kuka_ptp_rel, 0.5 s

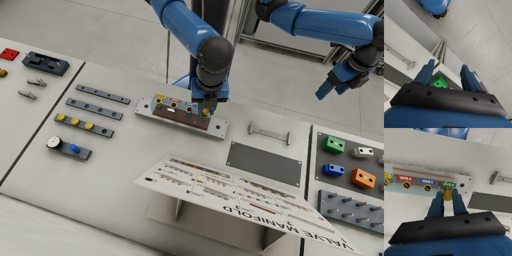R joints -45 24 80 0 -104 25, 436 134 961, 0 0 -100, -34 94 0, 24. L joints 59 -3 117 0 -114 -24, 248 494 966, 0 0 -100, -57 82 0, 64. Torso joints 796. Base. Camera 783 180 1534, -43 -11 -90, -30 95 3

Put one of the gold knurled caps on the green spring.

R: PTP_REL {A1 -0.02, A2 -0.31, A3 -1.37, A4 -0.01, A5 1.67, A6 0.02}
R: GRIP(0.3)
